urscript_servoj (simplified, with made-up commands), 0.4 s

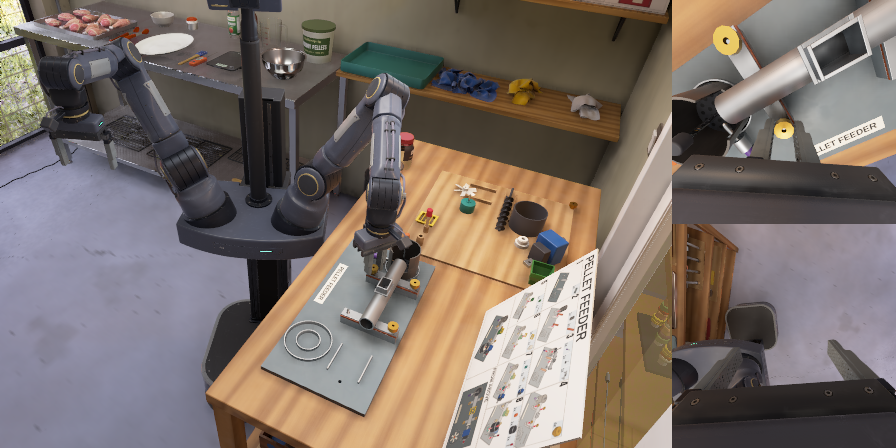R joints -34 -13 -26 89 -26 105 3, 298 -341 249, 0 0 -100, 0 -100 0, 110. L joints 65 12 55 101 -31 71 33, 386 376 60, 0 -1 -100, 55 -83 0, 23. Torso joints 586. Base. Camera 1293 298 910, -78 -2 -62, -7 100 5
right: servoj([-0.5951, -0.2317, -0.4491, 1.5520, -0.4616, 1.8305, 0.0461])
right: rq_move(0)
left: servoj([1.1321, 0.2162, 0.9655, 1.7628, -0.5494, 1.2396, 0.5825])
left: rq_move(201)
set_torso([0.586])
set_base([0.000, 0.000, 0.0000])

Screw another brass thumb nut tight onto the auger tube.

right: servoj([-0.5949, -0.2326, -0.4493, 1.5558, -0.4621, 1.8277, 0.0469])
left: servoj([1.2584, 0.2797, 1.1537, 1.7613, -0.6314, 1.2850, -0.2907])
left: rq_move(220)
set_torso([0.587])
set_base([0.000, 0.000, 0.0004])
